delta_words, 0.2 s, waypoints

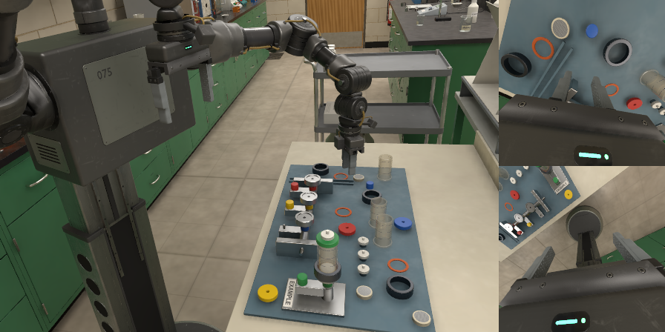R -136 241 723, 0 100 0, -55 0 -83, 110. L 263 641 1158, -1 100 -1, 20 0 -98, 38. Camera 738, -4 46 89, 100 9 0

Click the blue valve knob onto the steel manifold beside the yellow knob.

R right 1 tipaway 0 L right 45 down 14 away 7 tipaway 0
